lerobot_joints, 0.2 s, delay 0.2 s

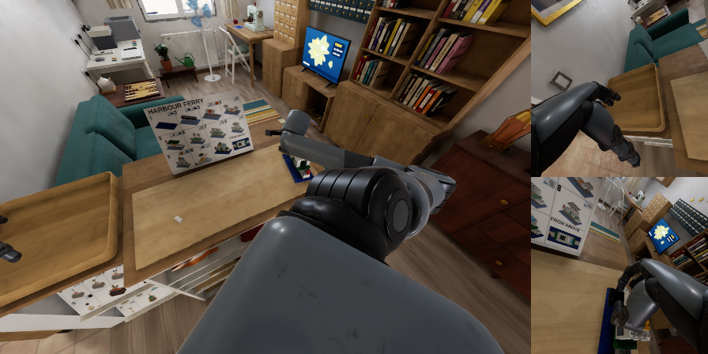R joints -43 53 25 123 26 -69 68, 333 -600 143, 2 0 -100, 50 -86 1, 7, tips 17 29 108, 25 60 109, 6 45 66, -13 42 59. L joints 47 39 -34 115 35 -100 55, 597 107 312, 0 0 -100, -100 0 0, 96, tips 17 13 122, 29 -106 123, 6 -107 125, -18 -107 121. Torso joints 758. Base. Head -58 51. Camera 91 -65 657, 34 -53 -78, -85 -53 0
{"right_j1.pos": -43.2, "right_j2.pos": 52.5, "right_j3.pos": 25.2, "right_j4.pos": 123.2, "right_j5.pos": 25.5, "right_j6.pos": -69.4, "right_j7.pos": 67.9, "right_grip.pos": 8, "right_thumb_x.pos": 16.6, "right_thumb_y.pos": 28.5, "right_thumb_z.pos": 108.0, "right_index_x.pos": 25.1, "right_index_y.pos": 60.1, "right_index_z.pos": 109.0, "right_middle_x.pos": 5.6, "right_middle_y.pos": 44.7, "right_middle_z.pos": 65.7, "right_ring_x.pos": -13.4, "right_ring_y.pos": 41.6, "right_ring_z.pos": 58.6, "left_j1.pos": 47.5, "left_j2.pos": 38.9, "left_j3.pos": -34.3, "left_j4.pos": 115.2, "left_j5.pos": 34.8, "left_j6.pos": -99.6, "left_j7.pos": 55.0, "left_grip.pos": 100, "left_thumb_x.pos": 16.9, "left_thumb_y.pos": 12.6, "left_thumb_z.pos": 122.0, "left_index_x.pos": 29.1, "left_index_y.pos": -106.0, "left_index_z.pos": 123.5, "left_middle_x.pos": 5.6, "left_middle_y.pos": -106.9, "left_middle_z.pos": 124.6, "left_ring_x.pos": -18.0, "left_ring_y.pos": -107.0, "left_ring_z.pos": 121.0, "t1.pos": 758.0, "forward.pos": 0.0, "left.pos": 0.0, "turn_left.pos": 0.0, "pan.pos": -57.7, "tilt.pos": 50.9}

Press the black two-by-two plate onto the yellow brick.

{"right_j1.pos": -50.4, "right_j2.pos": 43.7, "right_j3.pos": 36.2, "right_j4.pos": 123.5, "right_j5.pos": 31.9, "right_j6.pos": -63.9, "right_j7.pos": 52.6, "right_grip.pos": 0, "right_thumb_x.pos": 17.9, "right_thumb_y.pos": 32.8, "right_thumb_z.pos": 106.5, "right_index_x.pos": 25.2, "right_index_y.pos": 55.7, "right_index_z.pos": 106.9, "right_middle_x.pos": 5.6, "right_middle_y.pos": 44.1, "right_middle_z.pos": 66.0, "right_ring_x.pos": -13.2, "right_ring_y.pos": 40.9, "right_ring_z.pos": 58.9, "left_j1.pos": 47.5, "left_j2.pos": 38.9, "left_j3.pos": -34.4, "left_j4.pos": 115.1, "left_j5.pos": 34.7, "left_j6.pos": -99.5, "left_j7.pos": 55.0, "left_grip.pos": 100, "left_thumb_x.pos": 16.8, "left_thumb_y.pos": 12.6, "left_thumb_z.pos": 122.0, "left_index_x.pos": 29.1, "left_index_y.pos": -106.0, "left_index_z.pos": 123.5, "left_middle_x.pos": 5.6, "left_middle_y.pos": -106.9, "left_middle_z.pos": 124.6, "left_ring_x.pos": -18.0, "left_ring_y.pos": -107.0, "left_ring_z.pos": 121.0, "t1.pos": 758.2, "forward.pos": 0.0, "left.pos": 0.0, "turn_left.pos": 0.0, "pan.pos": -57.7, "tilt.pos": 50.9}
